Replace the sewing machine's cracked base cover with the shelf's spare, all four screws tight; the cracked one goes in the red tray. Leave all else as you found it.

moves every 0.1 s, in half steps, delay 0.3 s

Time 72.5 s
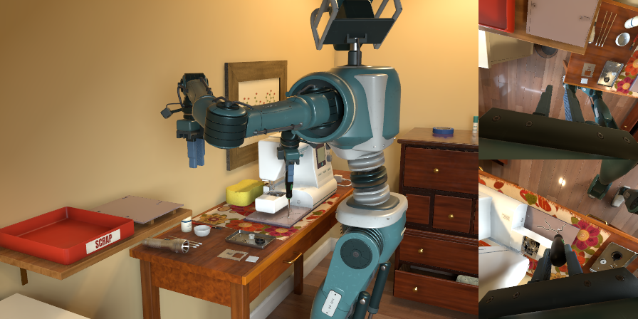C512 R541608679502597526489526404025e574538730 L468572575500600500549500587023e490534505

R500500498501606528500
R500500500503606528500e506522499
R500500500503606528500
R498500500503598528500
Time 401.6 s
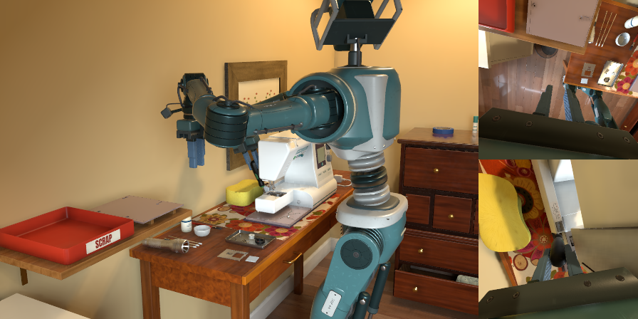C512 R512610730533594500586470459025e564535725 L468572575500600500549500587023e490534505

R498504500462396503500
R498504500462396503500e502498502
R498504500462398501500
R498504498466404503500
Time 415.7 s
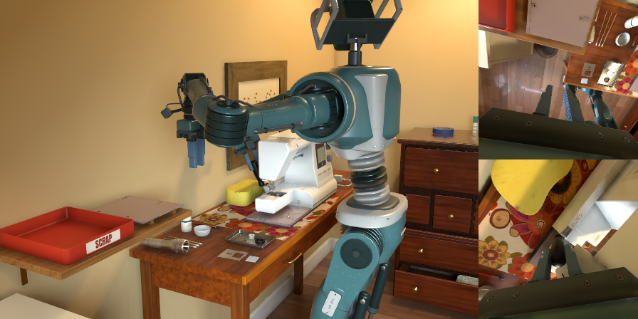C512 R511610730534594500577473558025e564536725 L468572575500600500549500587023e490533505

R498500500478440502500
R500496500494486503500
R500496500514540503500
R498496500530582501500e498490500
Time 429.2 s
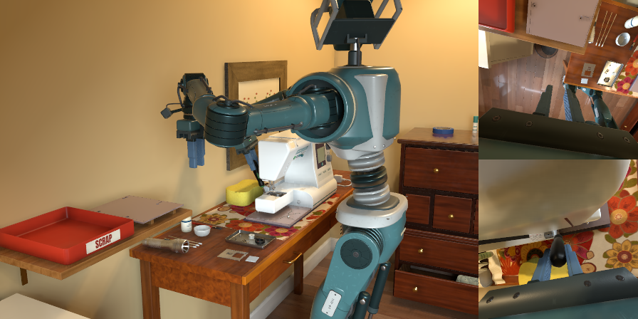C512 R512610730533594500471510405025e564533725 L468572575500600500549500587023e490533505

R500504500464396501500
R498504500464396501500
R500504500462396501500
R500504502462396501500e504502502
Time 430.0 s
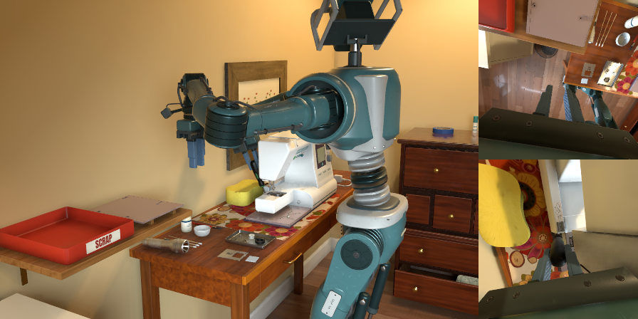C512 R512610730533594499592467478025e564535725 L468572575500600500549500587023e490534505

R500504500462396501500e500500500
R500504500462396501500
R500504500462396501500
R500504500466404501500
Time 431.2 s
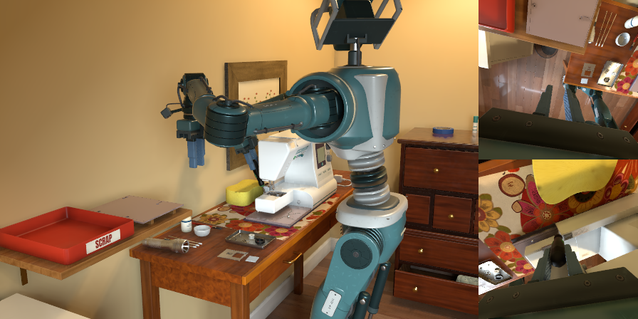C512 R511609730533594500568477569025e565536726 L468572575500600500549500587023e490533505

R502500498538604499500
R502500500538604499500
R502498500536604501500
R500498500536602501500
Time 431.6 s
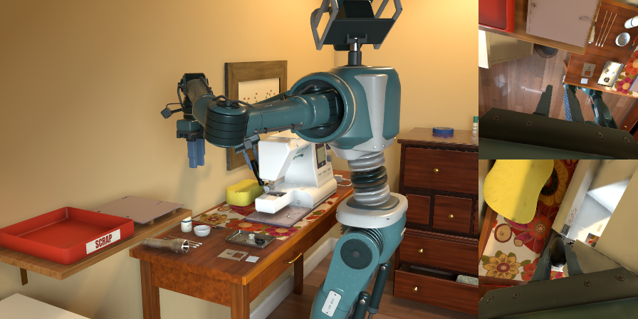C512 R512609730533594500594467494025e565535726 L468572575500600500549500587023e490533505

R500500500536602499500
R500500500536604499500e496490498
R500500498538604499500
R500498498538604499500
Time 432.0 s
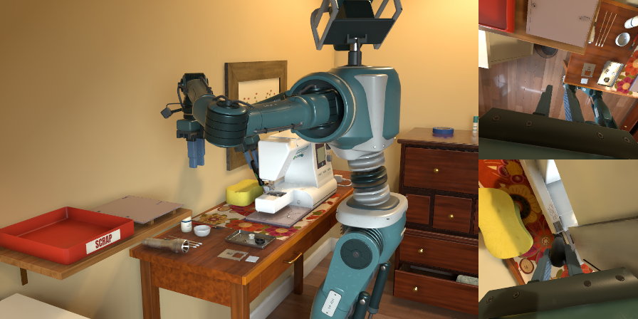C512 R512609730533595499560479423025e565534726 L468572575500600500549500587023e490533505

R500498500538604501500
R502500500536604501500
R502500500536604501500
R500500500536604499500
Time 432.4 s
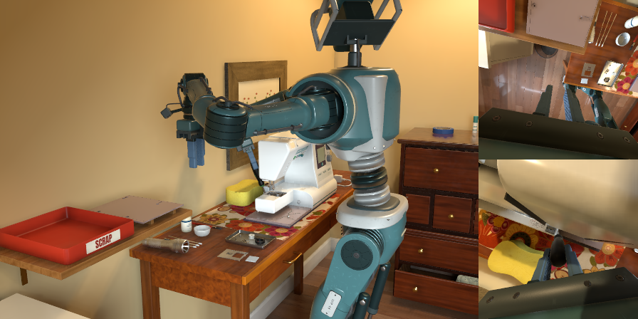C512 R512609730533595500486505401025e564533725 L468572575500600500549500587023e490534505

R498500500536602499500
R500500500536602499500e494490497
R500498500538604499500
R500498500538604499500
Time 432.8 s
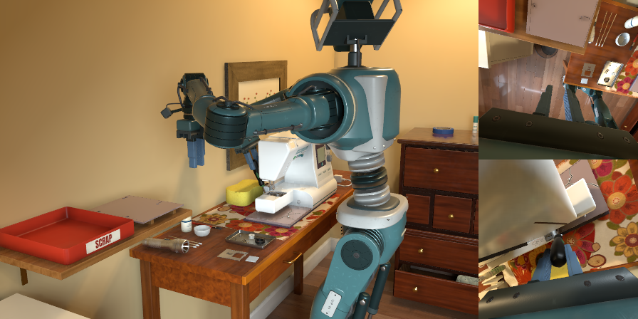C512 R512609730533595499422527443025e564532725 L468572575500600500549500587023e490534505

R500500500538604499500
R500500500538604499500
R500500500538602499500
R500500500536602499500
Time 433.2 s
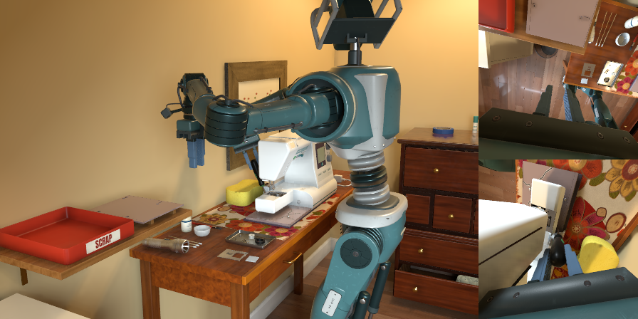C512 R512609730533595500408532523025e563530725 L468572575500600500549500587023e491533505

R500500502536604499500e498490496
R500500502534596499500
R502502500522560500500
R504506500510522499500
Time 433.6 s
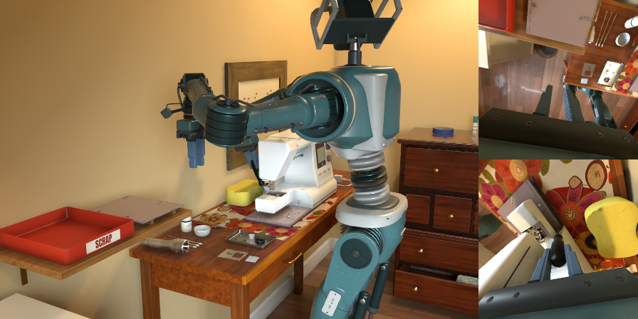C512 R512609730533594499454517587025e563529724 L468572575500600500549500587023e491533505

hold
hold
R500504502484456499500
R500504500470412499500
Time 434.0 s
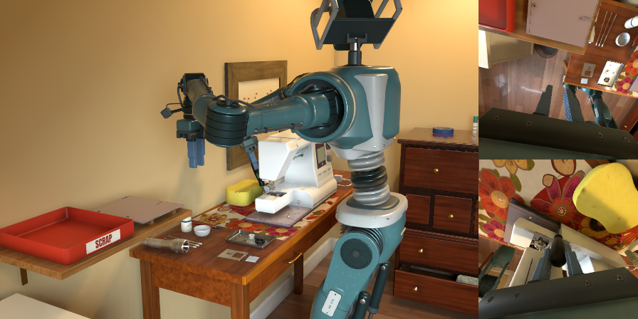C512 R512610730533595500479507598025e562529724 L468572575500600500549500587023e491533505

R500504500464396499500
R500504500462394501500
R502504500462394501500
R502504500464396501500
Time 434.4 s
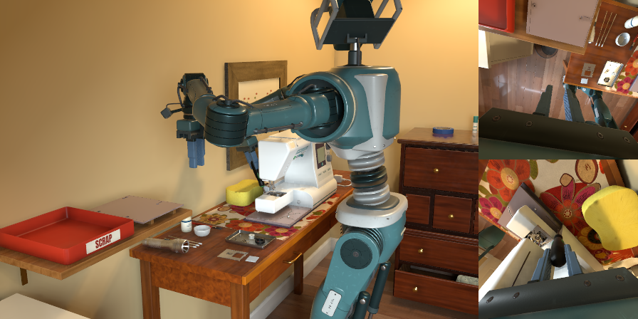C512 R512610730533594500435523572025e562530724 L468572575500600500549500587023e491533505

R500504500464396501500e504504502
R500504502462394501500
R500504502462394501500
R500504500464396501500
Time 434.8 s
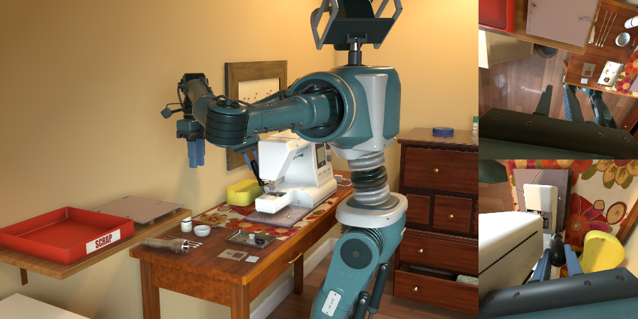C512 R512610730533594500406533498025e563531725 L468572575500600500549500587023e491533505

R502504500464396501500
R500504502462396501500
R500504502462396501500
R500504500462396501500e504502502
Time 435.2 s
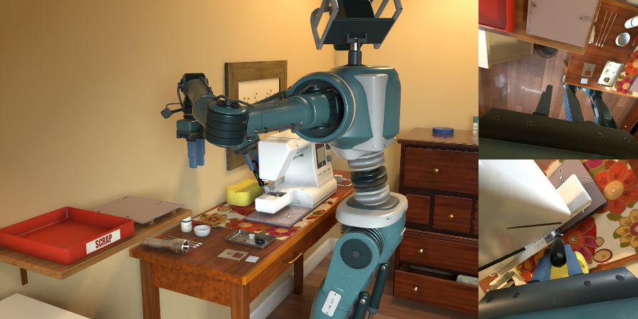C512 R512610730533594500438522425025e564533725 L468572575500600500549500587023e491533505

R502504500464396501500
R500504500462396501500
R500504502462396501500
R500504502462396501500
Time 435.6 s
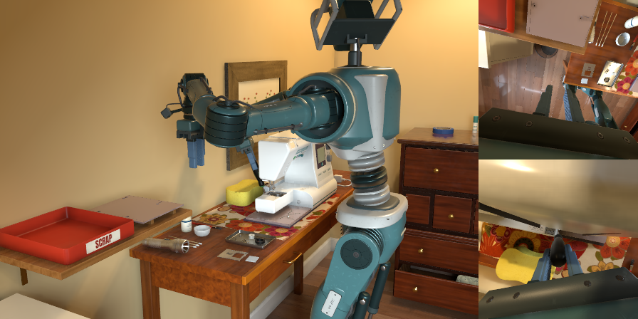C512 R512610730533594500510496401025e564534725 L468572575500600500549500587023e490534505

R500504502462396501500
R500504500464396501500e500500500
R500504500464396501500 Le502500498
R500504502464396501500
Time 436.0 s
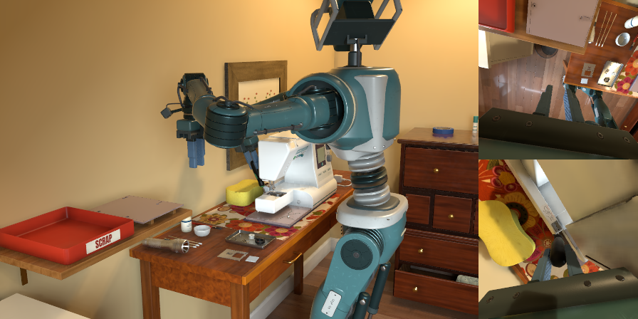C512 R512610730533594499576473441025e564535725 L468572575500600500549500587023e490534505

R500504502464396501500
R500504502462396501500
R500504500464396501500
R500504500464396501500
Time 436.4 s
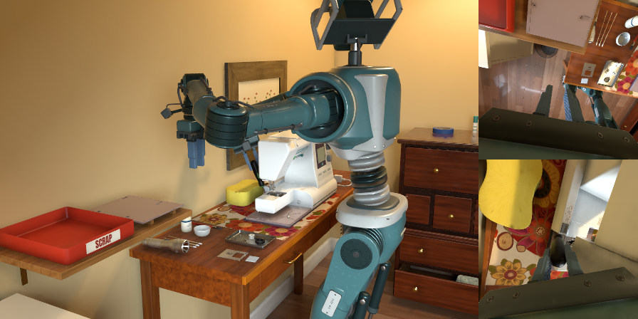C512 R512610730533594500592468520025e565536725 L468572575500600500549500587023e490534505

R498504500464396501500e500498500
R498504502466404501500
R498500500478440502500
R500496500494486503500
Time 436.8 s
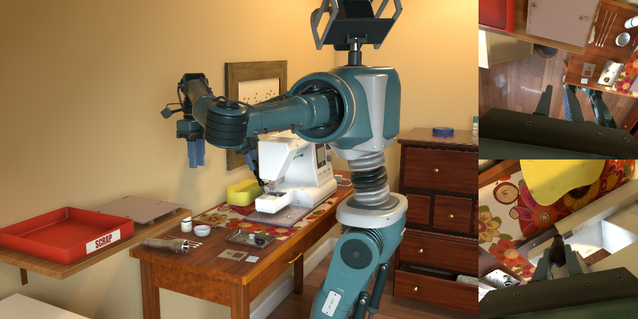C512 R512610730533594500549483586025e565536725 L468572575500600500549500587023e490534505

R500496500514540501500
R498496500530582499500
R500498500536600499500
R500498500536604501500
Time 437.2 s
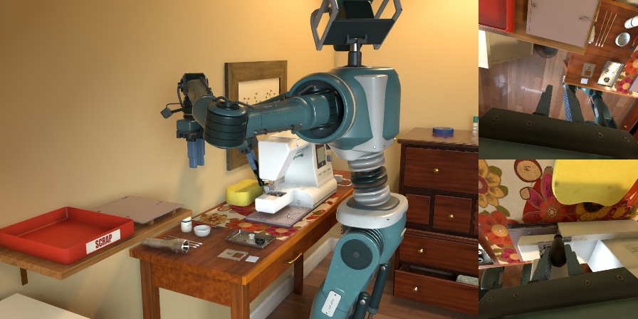C512 R512609730533595499537488592025e565536726 L468572575500600500549500587023e490534505

R502498500536604501500
R502500500536604499500e496490498
R500500500536604499500
R500498500538602501500
